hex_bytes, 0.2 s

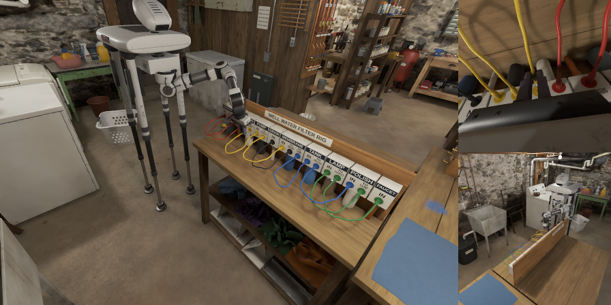R 107 625 1066, 24 95 22, -67 0 74, 11. Base. Camera 1625, 2 59 81, 100 -4 0

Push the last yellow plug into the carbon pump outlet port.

7E28078127FC807818FF6800800800
